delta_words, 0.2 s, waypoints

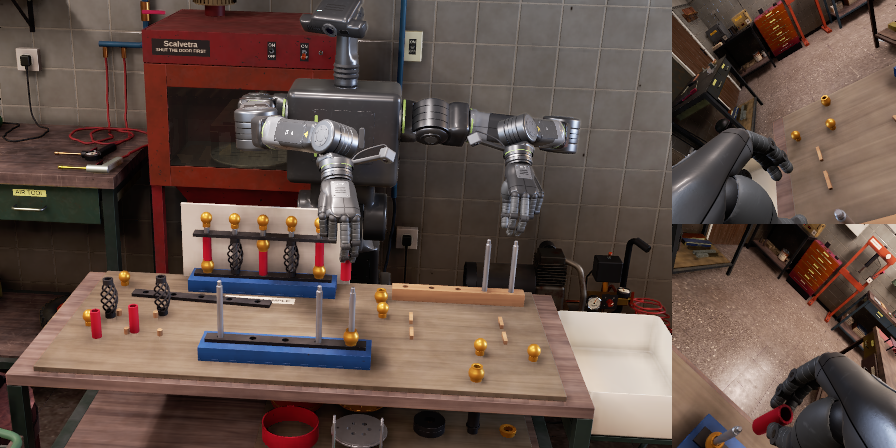R 36 630 1511, 0 100 -6, 11 -6 -99, 12, tips 15 33 125, 24 60 125, 6 61 125, -10 43 56, -22 42 51. L 398 667 1776, -11 99 -10, -12 9 99, 44, tips 15 -17 125, 23 -76 126, 6 -76 125, -10 -40 66, -21 -39 59. Base. Camera 1755, 1 35 94, 100 -3 0

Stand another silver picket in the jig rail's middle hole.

R right 0 tipaway 0 close 12t501511497i499495498m500494498r500500500l501500500 L right 22 down 17 away 17 tipright 1t500500500i500500500m500500500r500500500l500500500 B500500500
